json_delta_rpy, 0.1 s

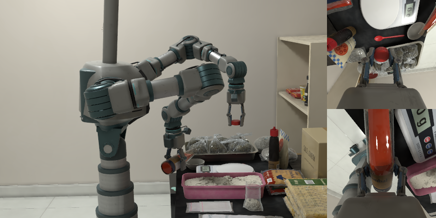R 229 121 55, 4 5 -100, 87 -49 1, 55. L 472 231 205, -1 0 -100, -99 15 2, 35. Base. Camera 406 -1497 627, -13 97 -20, 99 13 -4

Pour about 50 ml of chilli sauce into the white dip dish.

{"right": {"position": {"x": -0.4, "y": 0.4, "z": 5.6}, "rotation": {"roll": -2.8, "pitch": 1.5, "yaw": 0.0}, "grip": 0.47}, "left": {"grip": 0.26}}
